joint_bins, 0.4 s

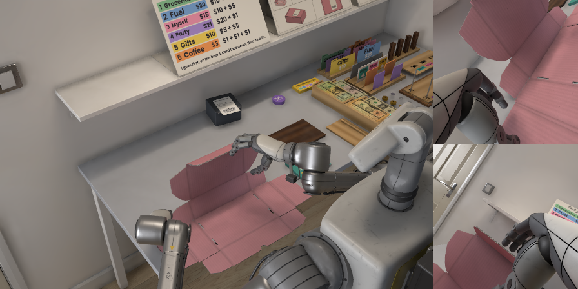R joints 31 32 -52 136 -11 -73 58, 561 -32 248, 55 28 -79, 74 27 61, 68, tips 12 9 134, 25 93 135, 6 93 135, -11 94 131. L joints 17 41 -25 116 43 -64 8, 605 230 51, 9 -9 -99, -81 57 -12, 31, tips 13 -18 135, 16 -84 136, 7 -47 80, -11 -43 72. Torso joints 703. Base. Camera -272 648 1198, 63 -44 -63, -59 -81 -3

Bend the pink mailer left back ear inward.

138 164 139 139 211 146 111 237 127 121 128 128 136 128 128 136 128 128 135 128 135 148 131 115 198 153 60 76 128 128 128 128 128 128 128 128 128 128 128 128 128 128 128 128
